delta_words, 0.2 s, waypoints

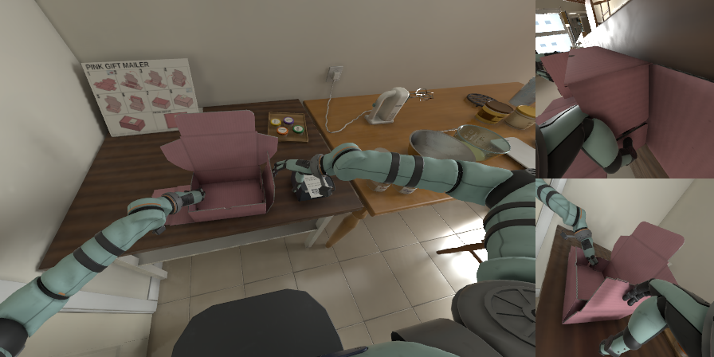R 67 453 338, -30 95 -1, -79 -25 57, 66, tips 12 0 105, 17 78 105, 4 79 105. L -245 543 355, -27 57 78, -96 -11 -25, 0, tips 13 -29 91, 17 -41 91, 5 -38 53. Base. Head -11 43. Camera 580, 2 79 61, 100 -3 0

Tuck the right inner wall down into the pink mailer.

R left 34 down 3 near 2 tipaway 4 ccw 4 tipleft 2 open 1t500499500i501500500m500500500 L left 2 down 5 away 1 tipaway 1 open 1t504483490i503514490m500500500 B500500500 E501500
